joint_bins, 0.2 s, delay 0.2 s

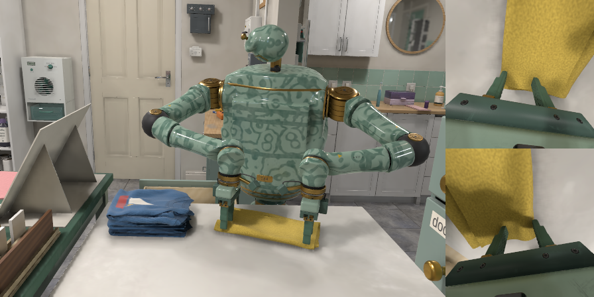R joints 87 20 -97 100 105 -98 21, 449 -50 825, 2 -1 -100, 100 2 2, 52. L joints 79 46 -87 111 104 -102 8, 445 193 826, -1 0 -100, -100 0 1, 52. Torso joints 278. Base. Camera 1472 258 1346, -92 -29 -26, -31 95 3

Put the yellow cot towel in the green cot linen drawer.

128 128 128 128 127 128 128 104 128 128 128 128 128 128 128 104 128 128 128 128
